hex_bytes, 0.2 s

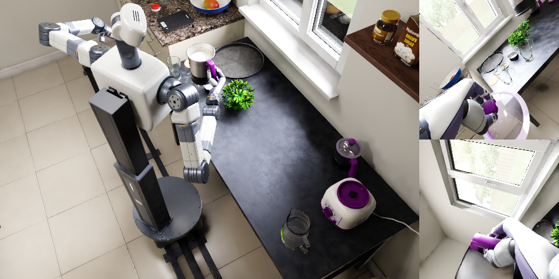R -53 1172 1300, -47 -46 76, 86 -4 51, 0, tips 15 40 121, 21 54 125, 5 45 120, -11 46 117, -27 48 107. L -551 1330 1672, 15 99 4, -96 16 -22, 12, tips 16 -27 123, 23 -58 128, 3 -49 125, -12 -47 122, -28 -49 109. Base. Camera 2359, -4 80 59, 100 5 0

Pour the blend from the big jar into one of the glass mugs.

7F47FB803800800800FFF800800800800800800800800800800800800800800800800800800800800800FFF8008008008008008007FD7F680C800800800800800800800800800
